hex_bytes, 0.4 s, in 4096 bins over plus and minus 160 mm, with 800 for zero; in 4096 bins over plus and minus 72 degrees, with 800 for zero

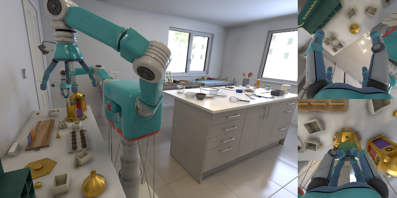R -721 361 1275, 0 100 2, 31 -2 95, 2, tips 0 -7 122, 8 0 122, 0 8 123, -8 0 122. L -246 93 471, 0 100 0, -55 0 83, 126, tips 0 73 123, 73 0 123, 0 -73 123, -73 0 123. Base. Camera 577, 1 27 96, 100 -4 0

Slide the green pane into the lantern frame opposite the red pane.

7F77F4AE9800800800FFF8008008008008008008008017F4800800800800800800800800800000800800800800800800800800800800800800800800800
